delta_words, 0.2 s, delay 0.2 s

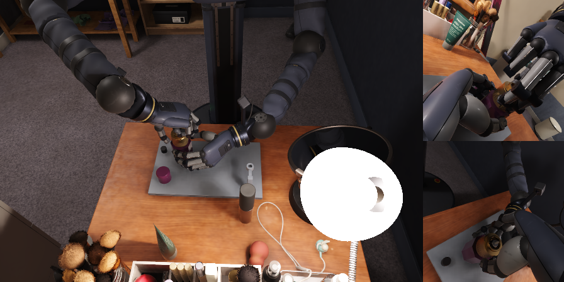R -116 560 473, 0 100 0, 91 0 41, 48, tips 15 15 124, 24 79 125, 7 78 125, -10 40 66, -22 39 60. L -113 603 472, -92 23 32, 33 0 94, 46, tips 15 -15 125, 21 -76 125, 4 -76 126, -12 -76 122, -27 -71 109. Camera 674, -4 78 62, 100 5 0

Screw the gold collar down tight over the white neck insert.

R right 1 ccw 48 close 5t500504500i500496500m499496500r500500500l500500500 L right 0 tipaway 0 close 15t502467492i499518496m500510497r500505499l500500500
